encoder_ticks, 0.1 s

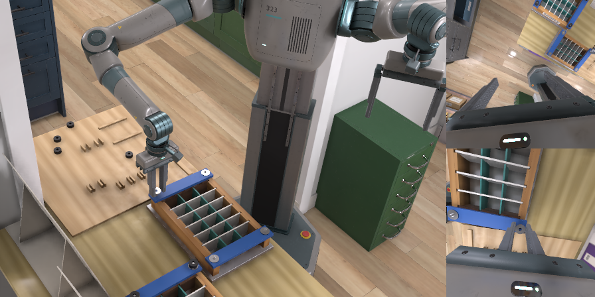R joints 67 49 -93 105 69 -75 4, 547 -275 962, 0 0 -100, 83 -56 0, 27. L joints 138 48 -120 92 -60 97 -143, 576 359 1454, 0 0 -100, 0 -100 0, 128. Torso joints 924. Base. Camera 1837 224 2320, -74 -17 -65, -28 96 7
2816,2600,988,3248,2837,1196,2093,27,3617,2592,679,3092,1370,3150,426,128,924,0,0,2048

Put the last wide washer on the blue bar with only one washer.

2813,2599,987,3243,2838,1200,2084,0,3617,2592,679,3093,1370,3150,426,128,924,0,0,2048
